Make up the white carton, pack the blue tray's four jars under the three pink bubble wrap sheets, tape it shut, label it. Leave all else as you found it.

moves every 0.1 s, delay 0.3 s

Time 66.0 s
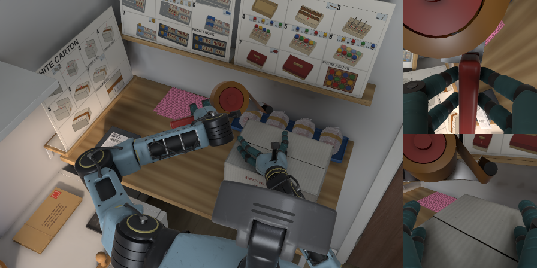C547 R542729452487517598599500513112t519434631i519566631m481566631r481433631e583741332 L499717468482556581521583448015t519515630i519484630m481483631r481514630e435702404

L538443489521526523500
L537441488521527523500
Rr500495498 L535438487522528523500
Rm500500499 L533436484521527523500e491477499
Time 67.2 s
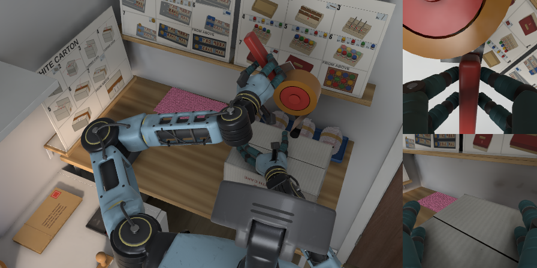C547 R542729452487517598599500513112t519434631i519566631m481566630r481433631e583741333 L541661452542500591428561533015t519515630i519484630m481483631r481514630e443683410

L569507464512500526500e572480496
Rr500497498 L568511464510500521500e572485489
L568516464508500515500e571492483
L565522466505501510500e568499478
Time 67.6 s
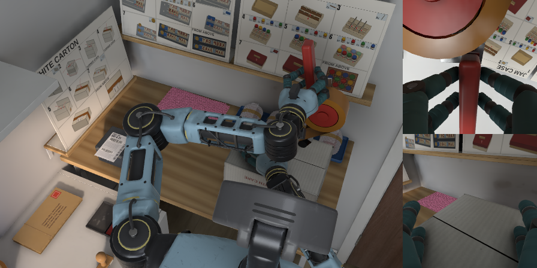C547 R542729452487517598599500513112t519434631i519566631m481566631r481433631e583741333 L565662441544500590413525542015t519515630i519484630m481483631r481514630e466675414

L561528468503501507500e560506476
Rr500497499 L551537473502501505500e550514477
Rr500498499 L538547479501501503500e538521481
Rm500501499 L523554487e524526488
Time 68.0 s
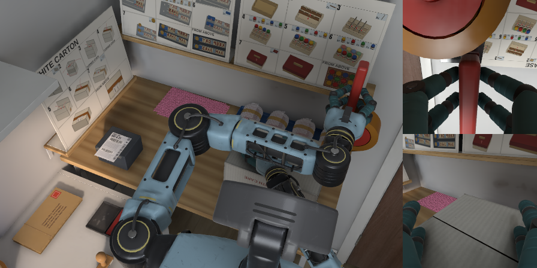C547 R542729452487517598599500513112t519434631i519566631m481566631r481433631e583741333 L589668429543499590410504543015t519515630i519484630m481483631r481514630e492671409

L510555494e512525494
L501548499t500472484i500543466m500546463r500457469
L497536501
Rr500499500 L496521501
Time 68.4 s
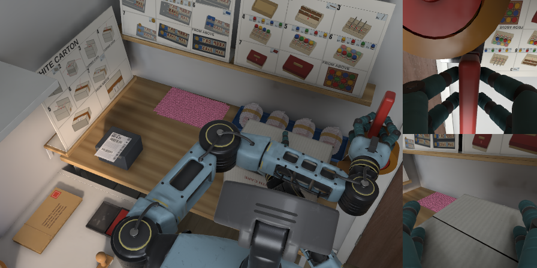C547 R542729452487517598599500513112t519434631i519566631m481565631r481433630e583741333 L602686422544499590410499544015t519515630i519484630m481483631r481514630e508679402

L497510500
L498503500
Rm500502500r500499500
hold
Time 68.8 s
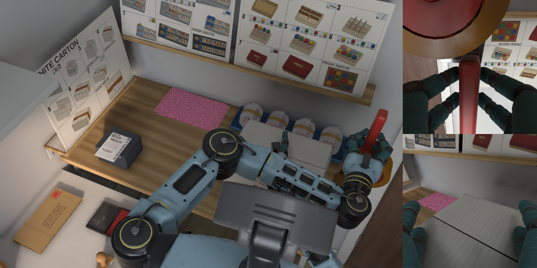C547 R542729452487517598599500513112t519434631i519566631m481566631r481433631e583741333 L601696422544499590410500544015t519515630i519484630m481483631r481514631e508684402

hold
Rr500500499
hold
Rm500501499 L498499500
Rm500501499
hold
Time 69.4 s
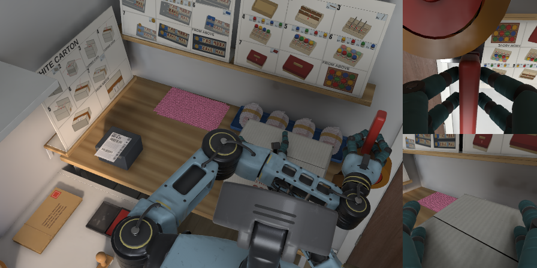C547 R542729452487517598599500513112t519434631i519566631m481566631r481434631e583741333 L601696422544500590410500544015t519515630i519484630m481483631r481514631e507684402

hold
hold
Rr500499500 L497499500
L494499502
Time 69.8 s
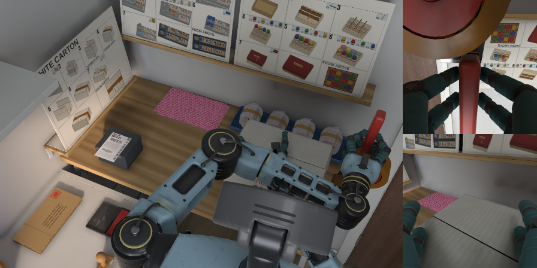C547 R542729452487517598599500513112t519434631i519566631m481566631r481434630e583741333 L601696423544500590410500544015t519515630i519484630m481483631r481514631e507684402

Rr500500501 L488499505
L484499507
L480499509
L479499509
L479498509
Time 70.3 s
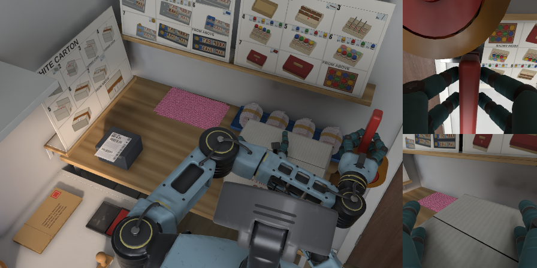C547 R542729452487517598599500513112t519434631i519566631m481566631r481433631e583741333 L599696424544500590410500544015t519515630i519484630m481483631r481514631e506684403

L480499509
L483499508
L486500507t499475486i500545465e489494505
Rr500501500 Le494496503
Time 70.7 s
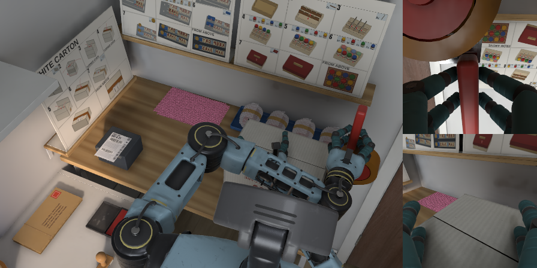C547 R542729452487517598599500514112t519434631i519566631m481566631r481433631e583741333 L592696427544500590410501544015t519514629i519483630m481485631r481516631e499684407

hold
hold
Rm500502499
hold
